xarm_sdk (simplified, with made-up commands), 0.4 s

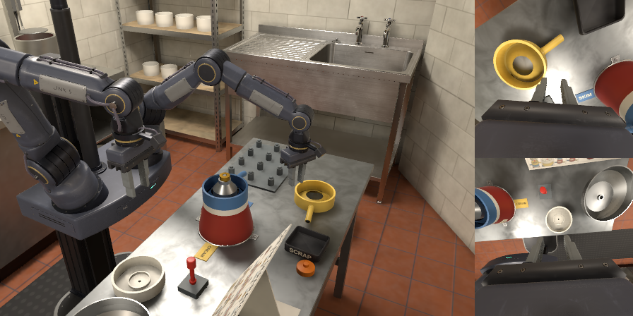R 402 -229 316, 0 0 -100, 1 -100 0, 40. L 631 252 123, -1 0 -100, -49 -87 1, 28. Base. Camera 977 -809 839, -41 77 -50, 88 47 -1
right.set_servo_cartesian([401.8, -228.8, 316.0, -179.8, -0.1, 0.3])
right.set_gripper_position(309)
left.set_servo_cartesian([631.1, 252.1, 122.8, 179.6, 0.2, -29.4])
left.set_gripper_position(214)
base.move(0.0, 0.0, 0.0)

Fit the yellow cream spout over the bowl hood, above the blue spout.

right.set_servo_cartesian([401.8, -228.7, 316.0, -179.7, 0.0, 0.3])
left.set_servo_cartesian([643.9, 269.4, 83.9, 179.8, 0.0, -29.4])
base.move(-0.2, 0.2, 0.0)
